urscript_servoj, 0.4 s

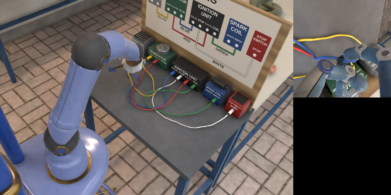R joints 37 17 49 121 27 22 -53, 519 151 60, 39 43 -81, 66 48 57, 20, tips 0 28 100, 13 4 134, -11 5 133. Torso joints 377. Base. Camera -163 -535 910, 52 44 -73, 69 -72 5
servoj([0.6427, 0.2938, 0.8579, 2.1197, 0.4650, 0.3758, -0.9243])
rq_move(219)
set_thumb([0.000, 0.028, 0.100])
set_index([0.013, 0.004, 0.134])
set_middle([-0.011, 0.005, 0.133])
set_torso([0.377])
set_base([0.000, 0.000, 0.0000])

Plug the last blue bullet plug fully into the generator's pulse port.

servoj([0.5389, 0.2754, 0.6917, 2.1233, 0.4612, 0.2938, -0.6697])
rq_move(245)
set_index([0.007, 0.003, 0.131])
set_middle([-0.005, 0.004, 0.129])
